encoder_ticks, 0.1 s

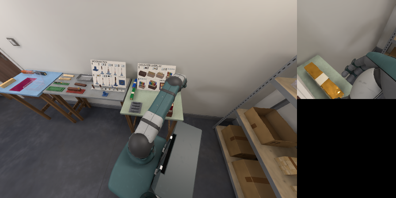R joints 95 68 61 16 60, 27 -763 101, 50 -27 -83, -75 -61 -25, 47, tips 15 16 125, 24 78 125, 6 78 125. Torso joints 708. Base. Head -64 50. Camera -27 104 855, 28 -58 -77, -90 -44 0
3131,2820,2737,2230,2727,47,15,16,125,24,78,125,6,78,125,708,0,0,2048,1320,2618

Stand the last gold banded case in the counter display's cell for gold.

3132,2821,2735,2230,2727,47,15,16,125,24,78,125,6,78,125,708,56,-2,1996,1320,2618
